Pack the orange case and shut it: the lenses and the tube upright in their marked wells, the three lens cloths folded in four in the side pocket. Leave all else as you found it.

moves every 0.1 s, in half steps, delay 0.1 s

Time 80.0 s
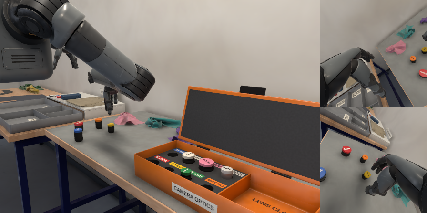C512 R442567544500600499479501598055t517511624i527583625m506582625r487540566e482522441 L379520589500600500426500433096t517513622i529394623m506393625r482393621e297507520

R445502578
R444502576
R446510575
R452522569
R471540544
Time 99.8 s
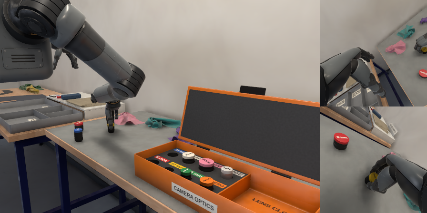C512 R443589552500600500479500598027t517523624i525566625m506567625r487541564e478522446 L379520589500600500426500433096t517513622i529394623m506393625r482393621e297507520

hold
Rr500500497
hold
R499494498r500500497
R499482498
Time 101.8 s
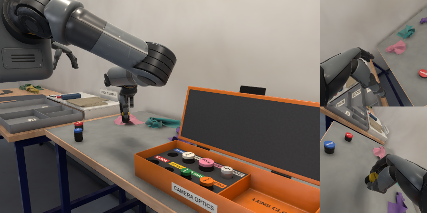C512 R469566512500600500479500598026t516524624i525566625m506567625r486543556e501506404 L379520589500600500426500433096t517513622i529394623m506393625r482393621e297507520

R553500423
R552498422
R552498422
R552500422
R553498423
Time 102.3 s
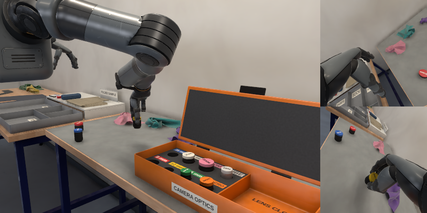C512 R483566491500600500479500598026t516524624i525566625m506567625r486543556e501491383 L379520589500600500426500433096t517513622i529394623m506393625r482393621e297507520

R553498423
R553498423
R550500423
R548500419
R544500417
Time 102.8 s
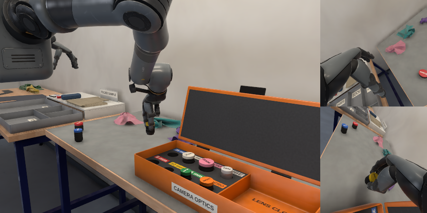C512 R497566470500600500479500598026t516524624i525566625m506567625r486543556e495474370 L379520589500600500426500433096t517513622i529394623m506393625r482393621e297507520

R540500415
R535502414498502501500
R528502411
R524502408
R520502409t503514497i499493498m500492497
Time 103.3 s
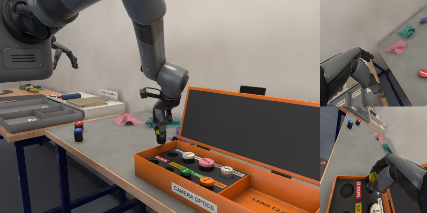C512 R505566449500600500480500598026t516524624i525566625m506567625r486543556e489462363 L379520589500600500426500433096t517513622i529394623m506393625r482393621e297507520

R516504407
R514506408
R512518423
R508538452
R502546477
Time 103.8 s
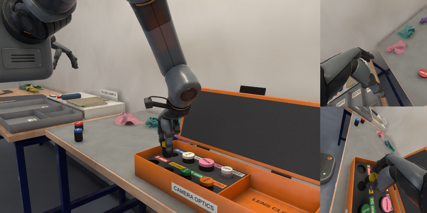C512 R509570426500600500479500598026t518523624i525566625m506566625r486543556e483454360 L378520588500600500426500433096t517513622i529394623m506393625r482393621e297507520

R500540493
R499526498
R499512498499500498500t500510498i500496499m500495498
hold
R498498501
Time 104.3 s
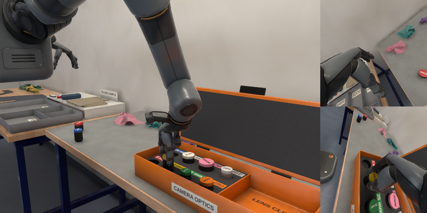C512 R509577425500600500479500598026t517523624i525566625m506566625r486543556e485458361 L379520589500600500426500433096t517513622i529394623m506393625r482393621e297507520

Ri500495499
hold
hold
R501500502
R501502502
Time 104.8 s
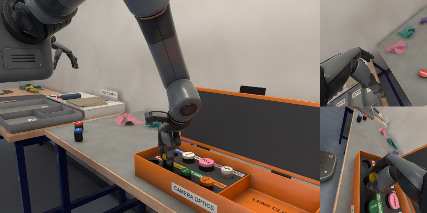C512 R509577426500600500479500598026t517523624i525566625m506567625r486543556e485458361 L379520589500600500426500433096t517513622i529394623m506393625r482393621e297507520

R501504502
R500508500
R500510500
R498512501
R498512501
